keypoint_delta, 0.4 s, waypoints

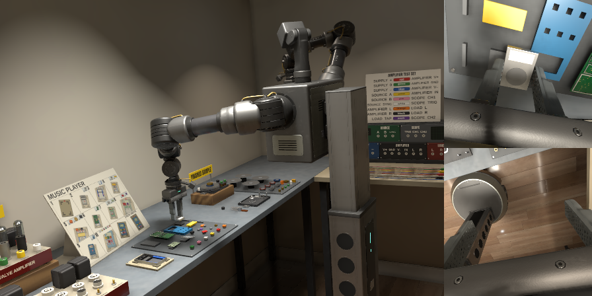R 340 188 2250, 0 100 0, 55 0 84, 110. L -242 572 1828, 0 100 0, -51 0 -86, 35. Base. Camera 623, -2 16 99, 100 9 0

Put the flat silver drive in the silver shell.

R499499499501501500501501500 L478499331504500504499500496 B500500500
